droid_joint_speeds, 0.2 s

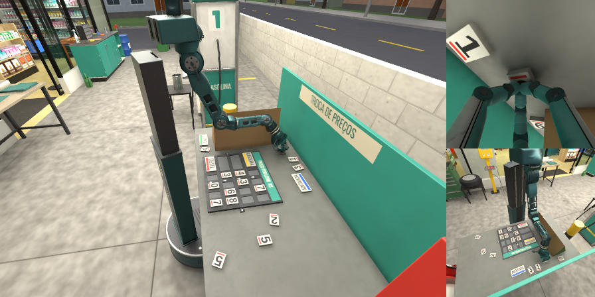R joints 19 15 75 -35 -54 -98, 549 -194 18, 41 0 -91, -15 99 -7, 2, tips 0 -10 152, 6 4 151, -9 5 152. Torso joints 811. Base. Camera -264 -940 819, 37 71 -60, 88 -48 -2

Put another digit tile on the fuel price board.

[0.10, -0.32, 0.44, 0.11, -0.05, -0.19, 0.97, 0.000, 0.000, 0.000, 0.000, 0.000, 0.000, 0.000, 0.000, 0.000, 0.000, 0.000, 0.000, 0.00]
